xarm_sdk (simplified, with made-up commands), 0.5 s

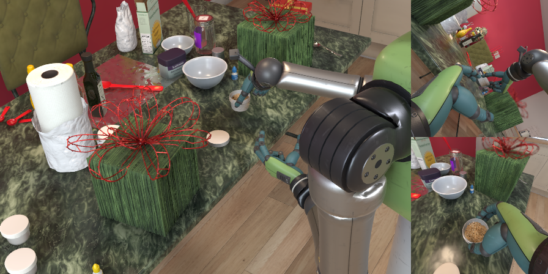R 719 -107 93, 43 27 -86, 55 -83 1, 51, tips 15 11 124, 24 78 126, 6 76 125, -10 40 59, -21 40 53. L 512 -76 77, 69 -68 26, -70 -71 0, 86, tips 15 4 125, 24 -97 125, 6 -97 125, -10 -40 66, -21 -39 60. Camera -319 687 932, 68 -43 -60, -57 -82 -6
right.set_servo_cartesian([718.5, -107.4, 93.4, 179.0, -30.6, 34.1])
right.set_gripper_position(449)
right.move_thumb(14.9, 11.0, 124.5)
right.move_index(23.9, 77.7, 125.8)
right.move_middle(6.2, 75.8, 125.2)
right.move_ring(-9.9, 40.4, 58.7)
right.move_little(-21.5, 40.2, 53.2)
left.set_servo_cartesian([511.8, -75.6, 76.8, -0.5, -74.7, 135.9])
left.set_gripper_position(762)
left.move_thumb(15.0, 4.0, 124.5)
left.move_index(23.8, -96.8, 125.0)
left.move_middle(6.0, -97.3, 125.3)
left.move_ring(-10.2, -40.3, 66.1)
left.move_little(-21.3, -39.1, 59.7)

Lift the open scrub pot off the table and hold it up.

right.set_servo_cartesian([607.5, -138.7, 126.2, 179.3, -30.4, 42.7])
right.set_gripper_position(319)
right.move_thumb(15.9, 31.0, 121.5)
right.move_index(22.8, 68.4, 124.5)
right.move_middle(6.2, 66.5, 123.0)
right.move_ring(-9.9, 42.0, 56.4)
right.move_little(-21.5, 41.1, 51.5)
left.set_servo_cartesian([511.8, -75.6, 76.8, -0.4, -74.7, 135.8])
left.set_gripper_position(760)
left.move_thumb(15.0, 3.6, 124.0)
left.move_index(23.9, -97.0, 125.0)
left.move_middle(6.0, -97.1, 125.3)
left.move_ring(-9.8, -40.3, 66.1)
left.move_little(-20.6, -39.1, 59.6)
